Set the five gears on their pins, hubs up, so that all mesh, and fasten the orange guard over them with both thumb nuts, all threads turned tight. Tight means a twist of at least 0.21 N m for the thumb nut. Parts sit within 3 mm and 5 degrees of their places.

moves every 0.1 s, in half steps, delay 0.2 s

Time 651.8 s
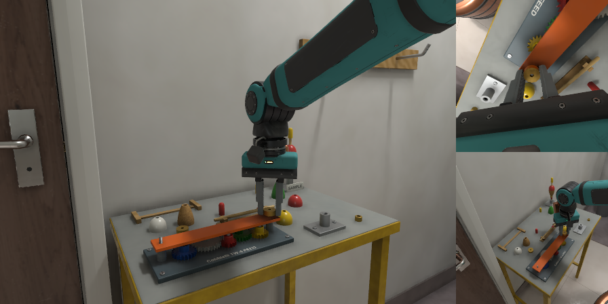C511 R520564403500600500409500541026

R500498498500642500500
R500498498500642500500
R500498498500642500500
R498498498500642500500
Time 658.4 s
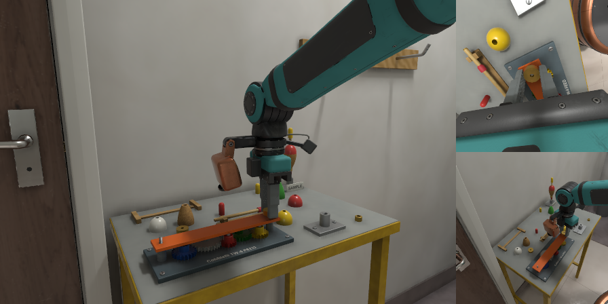C511 R520564403501600499507499400026

R500498498502642500500
R500498498502642500500
R500498498502642500500
R500498498502640500500
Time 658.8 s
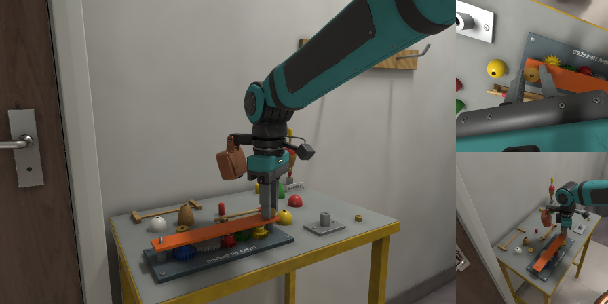C511 R520564403500600499432500427026

R500498498502640500500
R500498498502640498500
R500498498502640498500
R500498498502640498500
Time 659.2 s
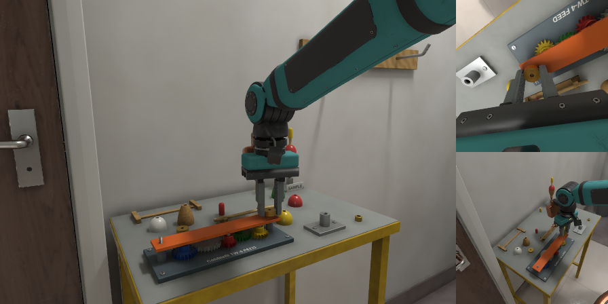C511 R520564403500600500400500500026

R500498498502642500500
R500498498500642500500
R500498498500642500500
R498498498500640500500
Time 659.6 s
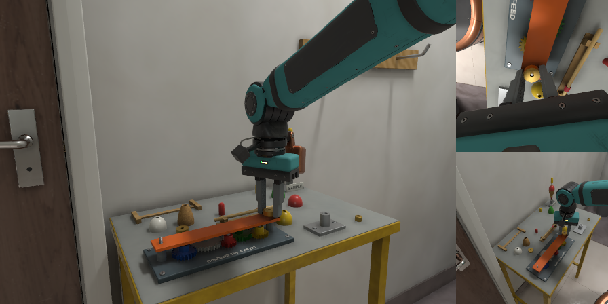C511 R520564403500600500432500573026

R498498498500640500500
R498498498500642500500
R500498498500644500500
R502498498502644500500
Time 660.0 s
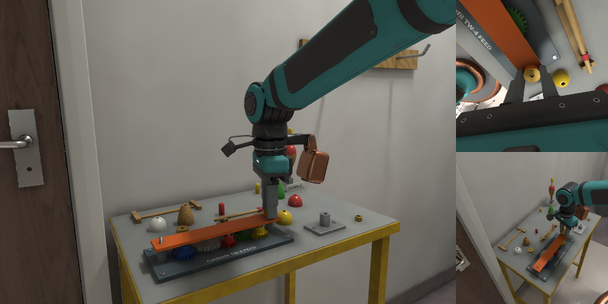C511 R520564403501600500505500600028

R501498496502618500500
R501498496500576500500
hold
hold
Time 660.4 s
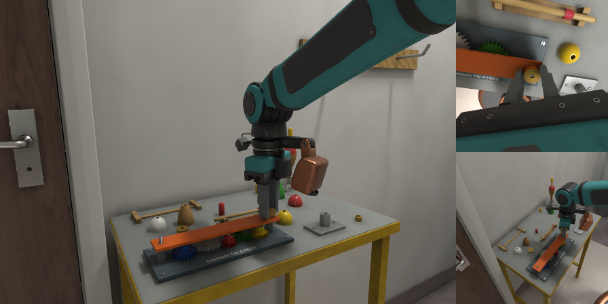C511 R520564403501600501573498569027

hold
hold
R499498496500500502510
hold
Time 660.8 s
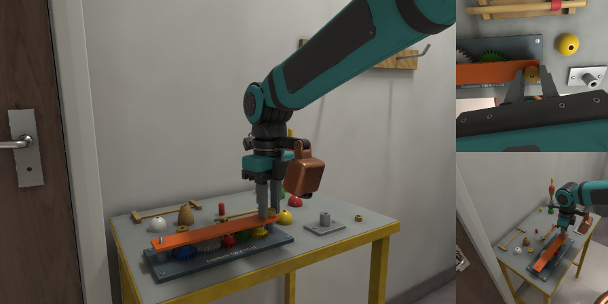C511 R520564403501600500578499562026

hold
R502496500500500500500
R502496500500494500500
R502496500500462500500
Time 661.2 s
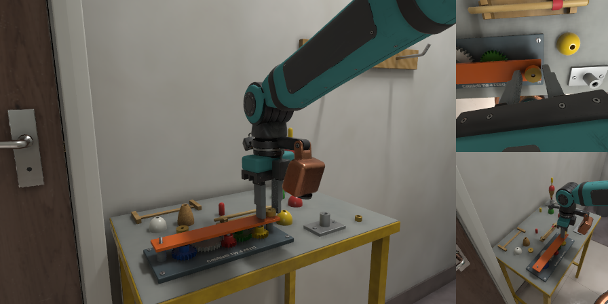C511 R520564403500600500578499562036

R502498498500424500500
R502498498500396500500
R502498498500384500500
R502496498500382500500
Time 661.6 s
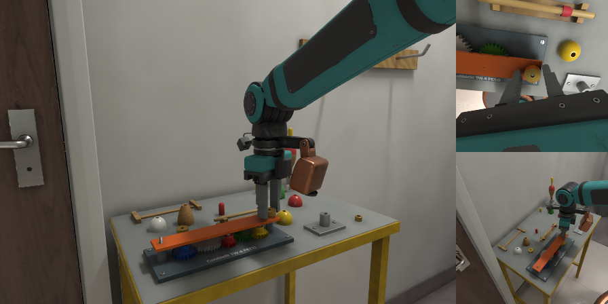C511 R520564403500600500553500585036

R500496498500388500500
R500496498500420500500
R500498498500456500500
hold
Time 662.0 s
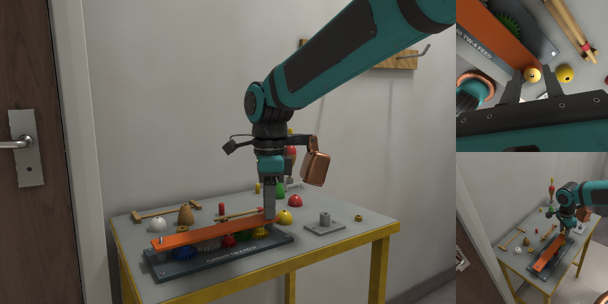C511 R520564403500600500492500600036

R502498498500496500464
hold
hold
hold
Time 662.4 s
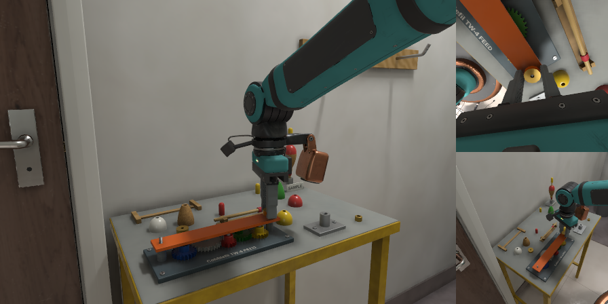C511 R520564403500600500485500599027

R502498498500508500500
R502498498502544500500
R502498498502586500500
R502498498500620500500
R502498498500628500500
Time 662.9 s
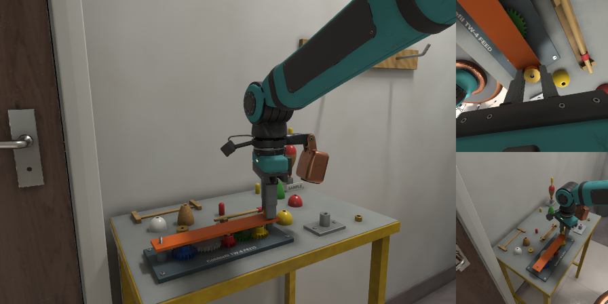C511 R520564403501600500496500600027

R502498498500594500500
hold
hold
hold
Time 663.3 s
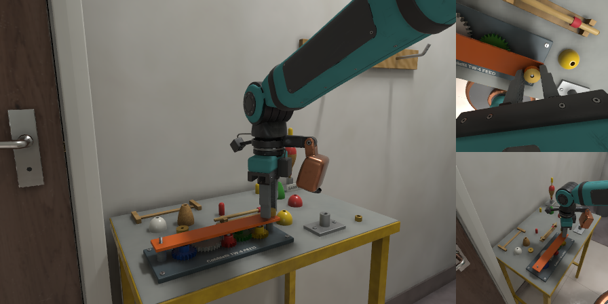C511 R520564403501600501555499583027

hold
hold
R501498496500504500510
R501498496500504500509
hold
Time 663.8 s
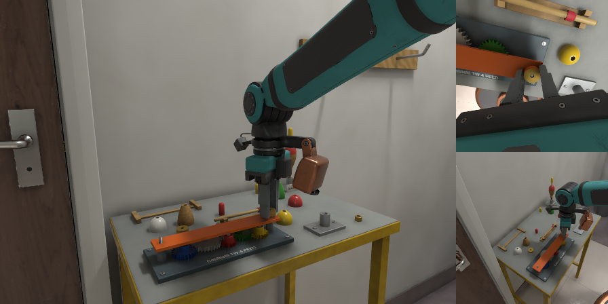C511 R520564403501600501559499581031

hold
R500498500500478500500
R500496500498442500500
R502496500498408500500
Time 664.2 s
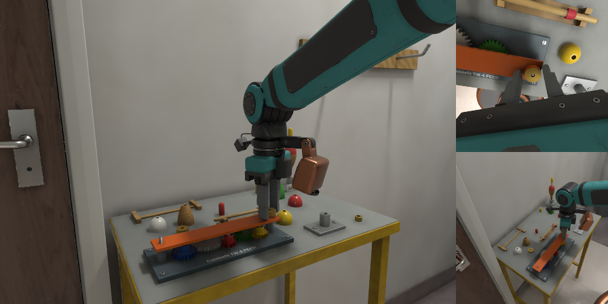C511 R520564403501600501560499580036

R502498498500388500500
R502498498500382500500
R502498498500380500500
R502498498500380500500
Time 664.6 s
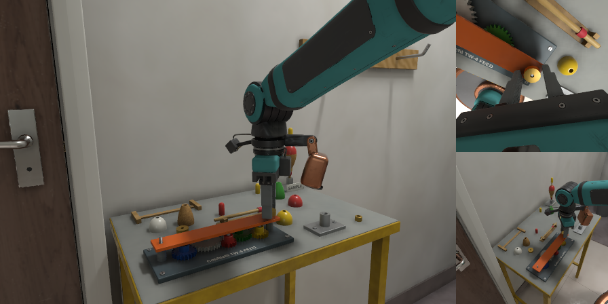C511 R520564403501600500512500599036

R502498498500380500500
R502498498500380500500
R500496498500380500500
R500496498500380500500
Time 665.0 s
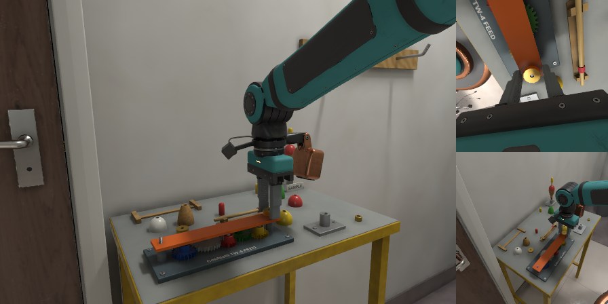C511 R520564403501600500445500584036

R500498498500380500500
R500486498500400500500
R500462498504434499500
R484444501510462500500
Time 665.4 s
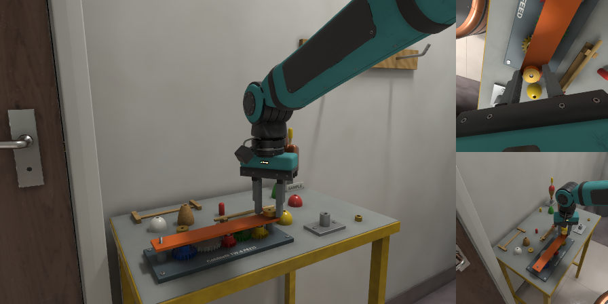C511 R520564403501600500403501522036

R458438501520472501500
R434450505529470501503
R420464506533468500500
R418478506533466502500
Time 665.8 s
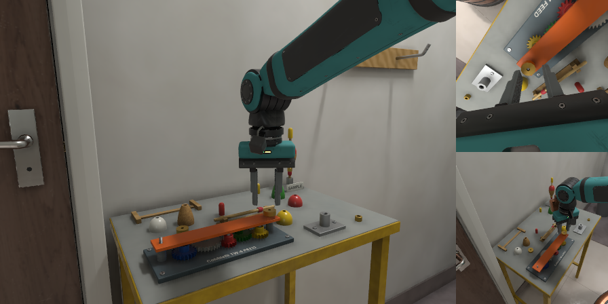C511 R516556404500600508400500503037

R417488504533466504500
R419492504534466506503
R421494503532466509500
R422494505532466511500
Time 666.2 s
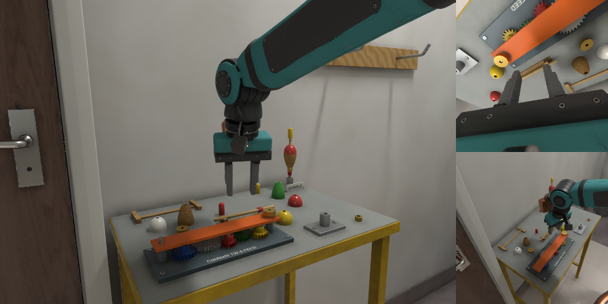C511 R500553405495596528402501481042

R422496505533466513500
R419500504531466515500
R417504504531466515500
R419516504529468515503
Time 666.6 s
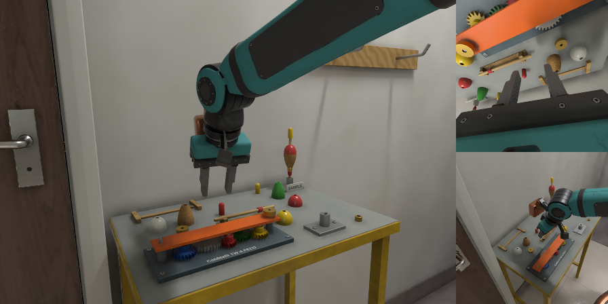C511 R489552406485590542407501464042

R423532503527470516500
R440544502521476515500
R464550502
R484542501
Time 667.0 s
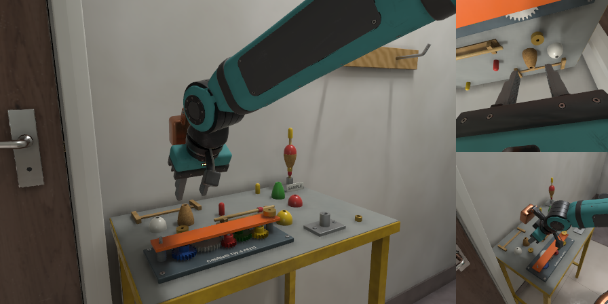C511 R475555407469580551415501447045

hold
R500508498
hold
hold
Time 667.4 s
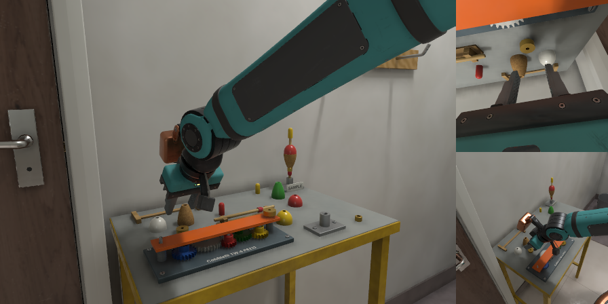C511 R471562407464577553417500444045

hold
R502498498
R504498497
hold
R504498497
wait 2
R502516498
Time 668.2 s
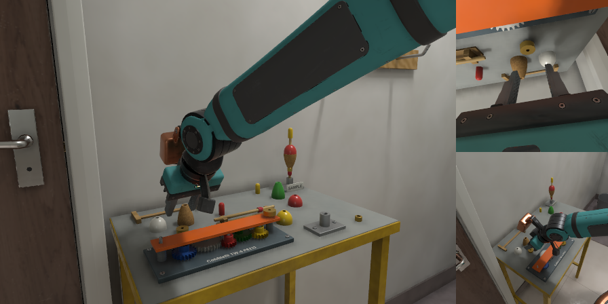C511 R472562407464577552417500444045

R502534498
R502548498
R502550498
R502540498
R502530498
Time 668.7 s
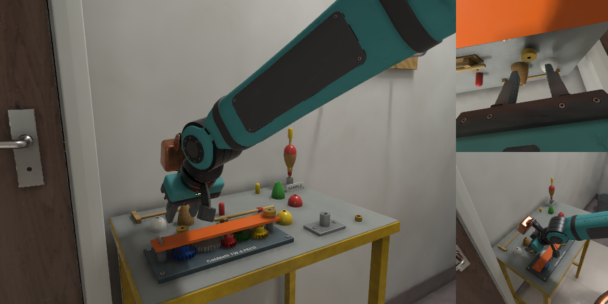C511 R472568407464577552417500444045

hold
hold
hold
R502498498500500500460
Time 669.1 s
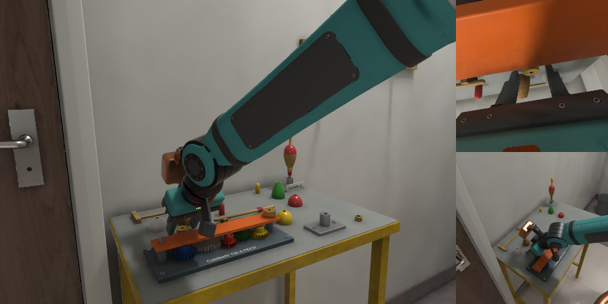C511 R472573407464577552417500444045

R502498498500500500460
R502498498500500500460
hold
R502498500502500500460
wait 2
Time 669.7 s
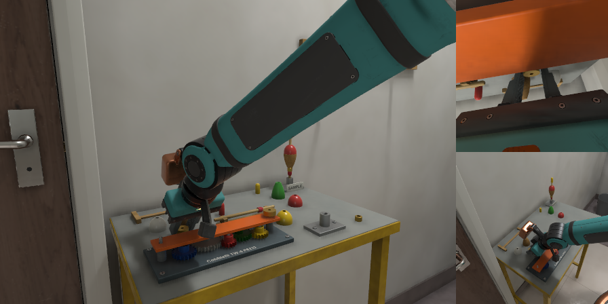C511 R472574407464577552417500444027

R502498498500500502500
hold
hold
hold
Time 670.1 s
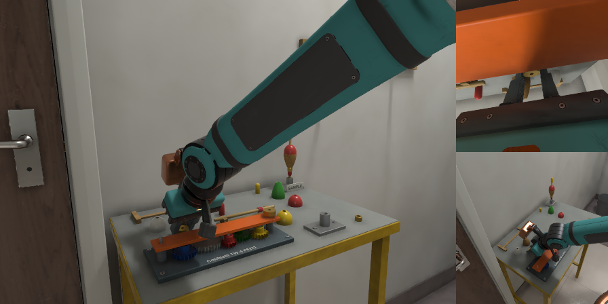C511 R472573407464577553417500444027

R500472498500494500500
R499446496500488500500
R500416486500476500500
R497404472500464500500
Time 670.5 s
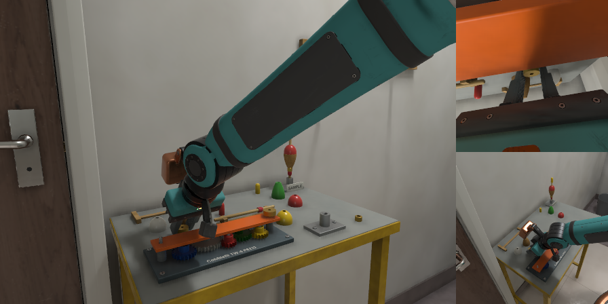C511 R472571407463577552419500442027

R493416446500456500500
R487434425500452502500
R484460407500450502500
R485478399500450502500
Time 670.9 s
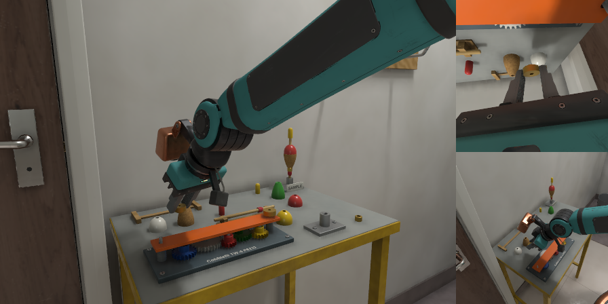C511 R470556398451577541436500423027

R486492395500452500500
R486500397498458500500
R489512415498470500500
R491520439
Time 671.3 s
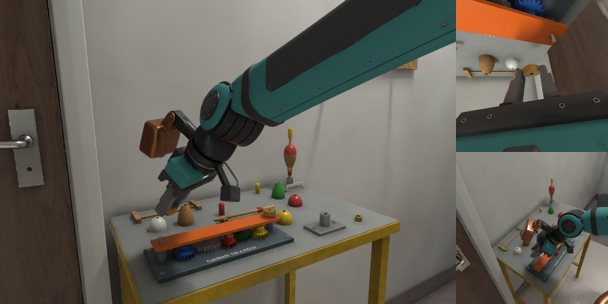C511 R468554383443577528457500410027

R496520466
hold
R501502494500498500500
hold
